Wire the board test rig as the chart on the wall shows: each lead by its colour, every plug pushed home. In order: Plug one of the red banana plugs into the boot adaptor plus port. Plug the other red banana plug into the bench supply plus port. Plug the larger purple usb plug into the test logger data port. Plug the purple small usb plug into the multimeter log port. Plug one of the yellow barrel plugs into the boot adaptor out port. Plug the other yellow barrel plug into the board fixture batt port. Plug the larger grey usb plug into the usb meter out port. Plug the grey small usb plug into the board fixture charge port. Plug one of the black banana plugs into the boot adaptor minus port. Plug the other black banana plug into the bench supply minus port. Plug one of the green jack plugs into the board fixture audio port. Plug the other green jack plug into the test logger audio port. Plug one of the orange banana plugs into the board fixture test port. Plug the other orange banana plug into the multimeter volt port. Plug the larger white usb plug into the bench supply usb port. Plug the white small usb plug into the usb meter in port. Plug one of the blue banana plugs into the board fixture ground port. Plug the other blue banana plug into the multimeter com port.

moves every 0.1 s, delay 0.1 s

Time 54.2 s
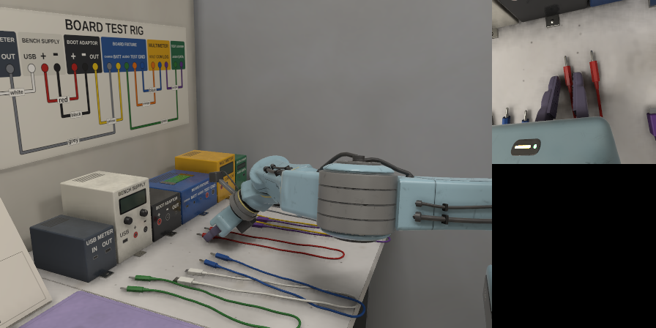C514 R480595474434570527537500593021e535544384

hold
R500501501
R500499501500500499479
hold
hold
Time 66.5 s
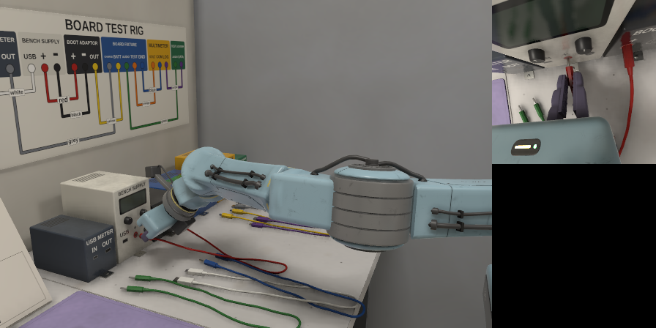C514 R450586452437571530543500590009e537543377

R490500505e497507509
R491500504
R490500505
hold
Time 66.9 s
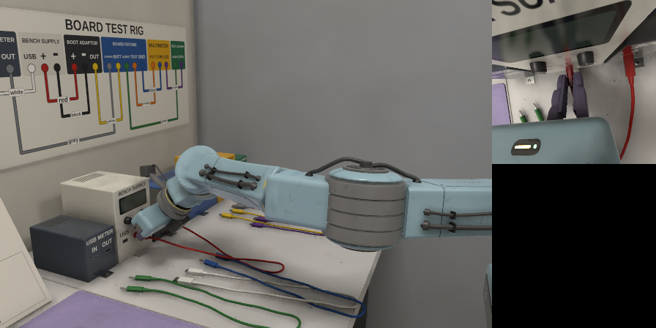C514 R447586453437572530543500590009e536545380

hold
R499501500500500500500
hold
hold
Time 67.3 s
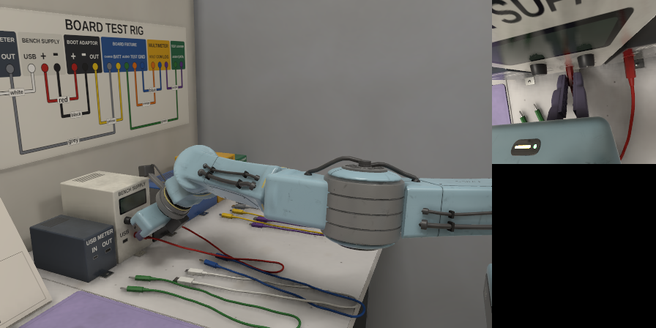C514 R447586453438572529542500591009e536544380

R499501501
R500500500
hold
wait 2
R500500500500500500510
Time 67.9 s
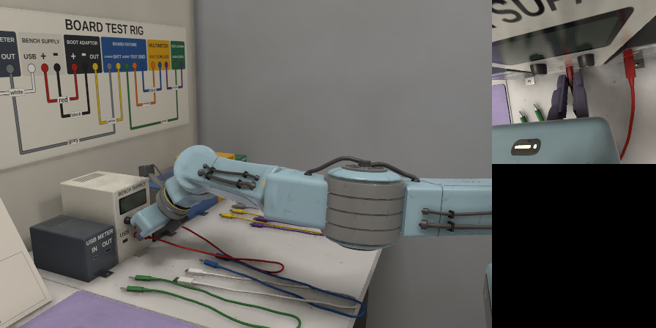C514 R447586453437572530542500591009e536544380

R500500500500500500508
hold
hold
hold
R501496499500500501500
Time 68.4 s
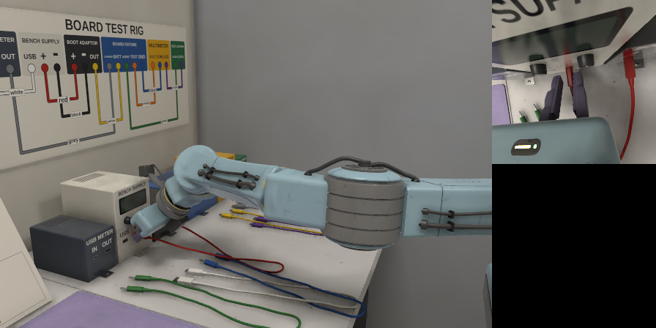C514 R447586453438572530543500590017e536544380

R505491499500500502500
R514484499
R524481500500500500509
R533484506
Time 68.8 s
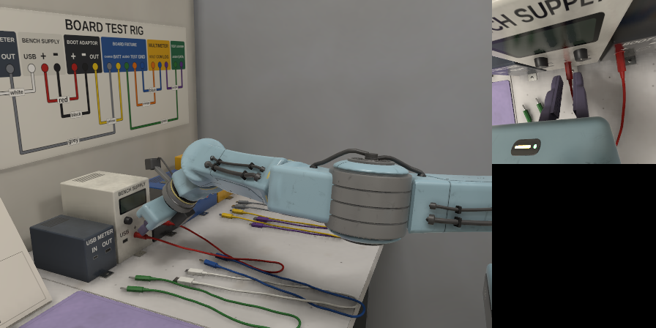C514 R452581453436571530542500591017e537541377

R538491515500500500500e505487491
R540497522500499500500e502492498
R541500525
R542501527500499500500
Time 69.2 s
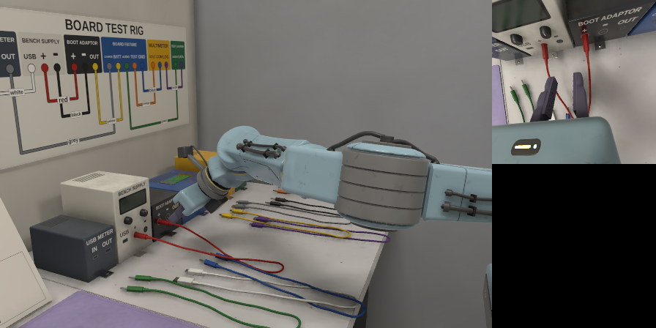C514 R468578460436571529542500591026e539535373

R541501526
R541501526500499499500
R541501525e497493517
R541501526500499500500
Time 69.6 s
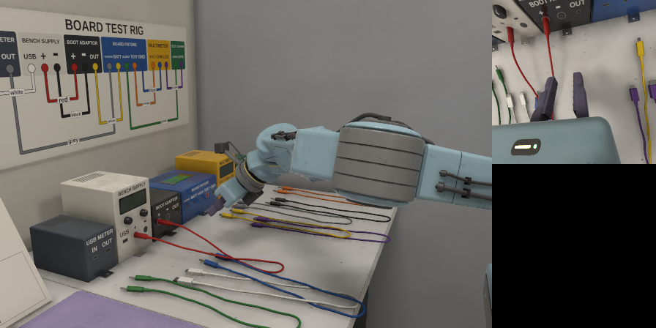C514 R486578471435571528540500592026e539530377

R541501525500499500500
R541501526500499500500
R540501525500499500500e497492527
R540501525500499500500
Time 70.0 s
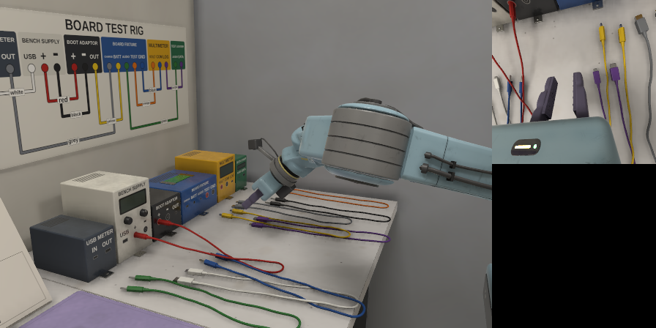C514 R506578483435571527538500592026e538525390

R541501525500499500500
R536502524
R529504521500499499500
R518505516
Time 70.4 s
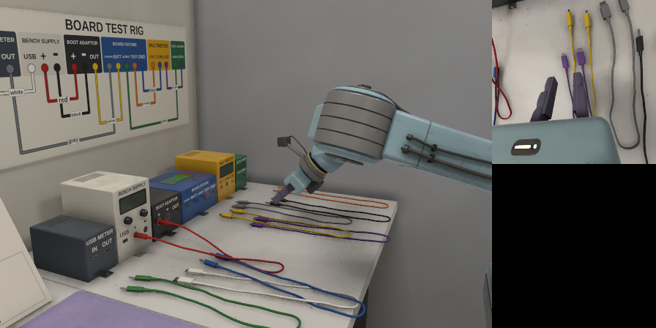C514 R522579493434571526537500593026e538521403

R507506510e498506512
R500505504
hold
hold
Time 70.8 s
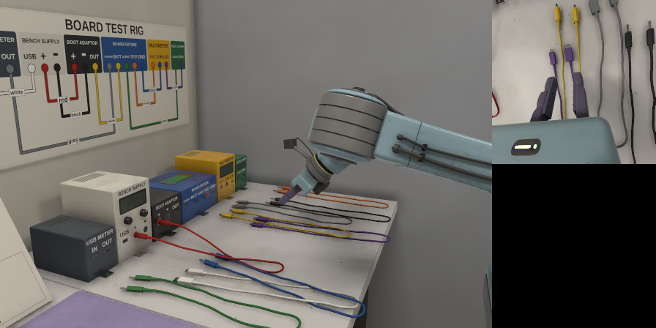C514 R524581496435571526537499593026e537523406

R499500500
hold
hold
R499502500500500500493
R492508503
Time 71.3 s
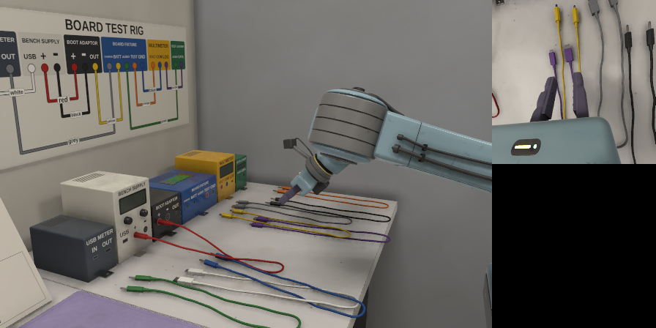C514 R523581496435571526537500593026e537523407

R484515506500499500500
R481518507
R482518506
R484520505500499500500
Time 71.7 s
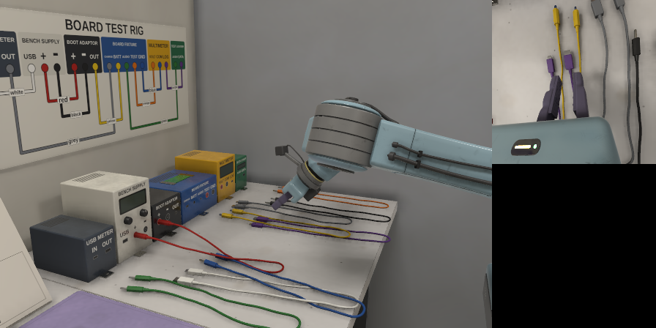C514 R518586498434571525536500593019e536527408

R486520505
R491514504
R495508502
hold
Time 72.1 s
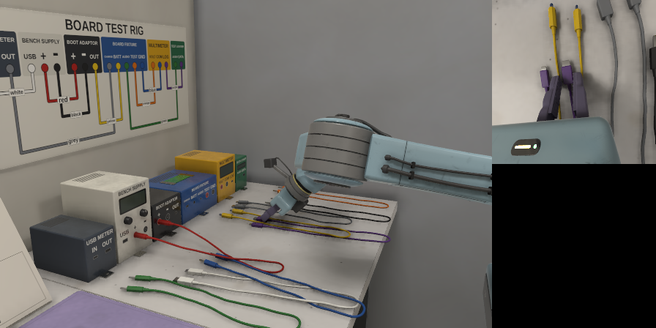C514 R512594500434571525535500594019e535534410

hold
hold
R499502500500500500480
hold
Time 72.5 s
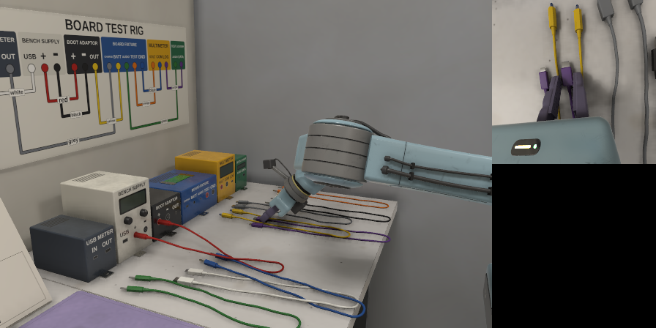C514 R512595500434571525535500594020e535534410

hold
hold
hold
hold
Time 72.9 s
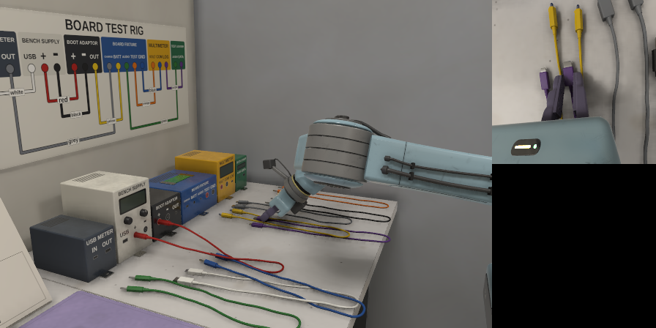C514 R511595500434571525535500594014e535534410

hold
hold
R500494503e500500500
R501484506
R501473511
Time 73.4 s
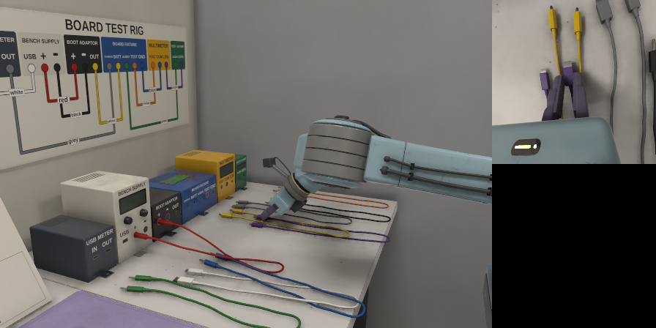C514 R511593501434571525535500594014e535534411

R501467517
R502473529500501500500
R503481539500502500500e506494535
R504491546500502500500e506503540
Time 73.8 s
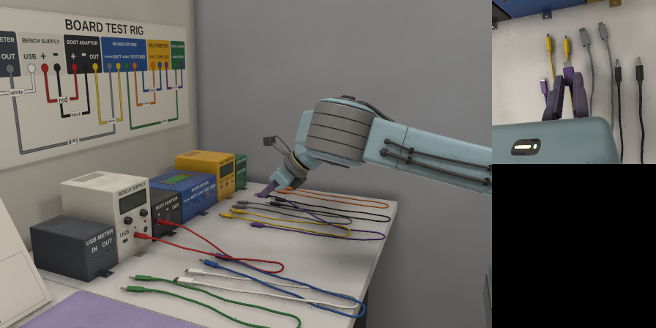C514 R512580513435571526536500593014e537527421

R504496547500502500500e507507542
R504499548e509510543
R503500548500502501500e512509543
R503500547501502501500e514508542
